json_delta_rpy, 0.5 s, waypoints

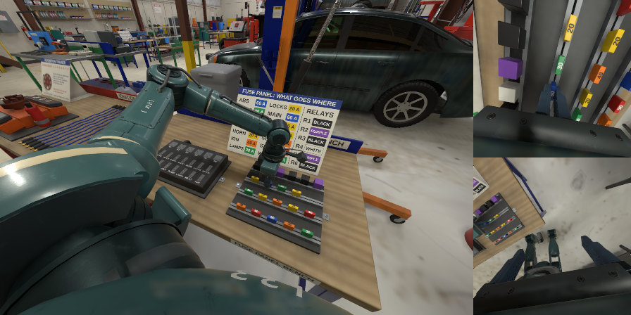R 393 -200 439, 0 0 -100, 0 -100 0, 110. L 454 241 45, 0 1 -100, -95 -32 0, 8. Base. Head 43 40. Camera 91 58 489, 56 52 -64, 68 -73 0

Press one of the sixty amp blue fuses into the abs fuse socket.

{"left": {"position": {"x": -0.5, "y": 0.7, "z": 28.0}, "rotation": {"roll": 0.0, "pitch": -0.1, "yaw": 1.5}, "grip": 0.00}, "base": {"forward": -0.2, "left": -0.1, "turn_left": 0.0}, "head": {"pan": -0.1, "tilt": -0.1}}
